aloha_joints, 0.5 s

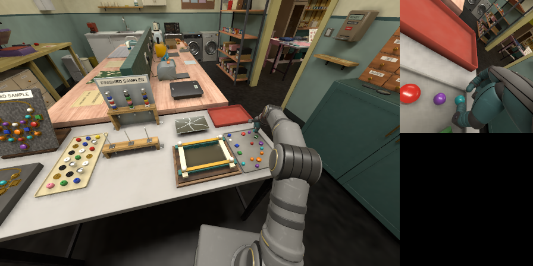R joints 7 36 -2 69 7 37 -8, 664 -65 16, 0 0 -100, 100 -7 0, 14, tips 14 21 91, 14 58 91, 6 36 62. Torso joints 407. Base. Head 8 42. Camera 39 170 528, 73 10 -68, 14 -99 0
[0.123, 0.634, -0.036, 1.207, 0.118, 0.649, -0.144, 0.17, 0.014, 0.021, 0.091, 0.014, 0.058, 0.091, 0.006, 0.036, 0.062, 0.407, 0.000, 0.000, 0.000, 0.140, 0.731]

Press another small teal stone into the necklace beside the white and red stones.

[0.124, 0.642, -0.033, 1.220, 0.119, 0.629, -0.147, 0.05, 0.015, 0.026, 0.091, 0.015, 0.049, 0.092, 0.006, 0.037, 0.061, 0.407, 0.000, 0.000, 0.000, 0.140, 0.731]
